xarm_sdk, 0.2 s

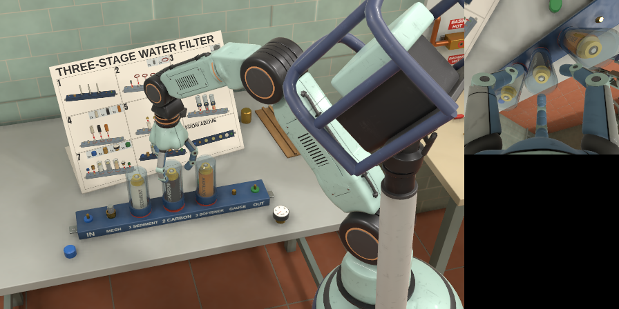R 509 -190 166, -1 0 -100, -86 52 1, 66, tips 0 -41 146, 36 21 146, -35 20 146. Base. Camera -3 930 1266, 22 -72 -65, -95 -30 1
arm.set_servo_cartesian([509.1, -190.5, 165.5, 179.7, -0.1, -121.2])
arm.set_gripper_position(396)
arm.move_thumb(0.0, -41.2, 146.5)
arm.move_index(35.7, 20.5, 146.3)
arm.move_middle(-35.4, 20.3, 146.4)
base.move(0.0, 0.0, 0.0)

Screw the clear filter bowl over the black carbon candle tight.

arm.set_servo_cartesian([509.1, -190.6, 165.5, 179.7, 0.0, -121.3])
arm.set_gripper_position(390)
arm.move_thumb(0.0, -38.8, 146.5)
arm.move_index(33.9, 19.6, 146.4)
arm.move_middle(-33.5, 19.4, 146.4)
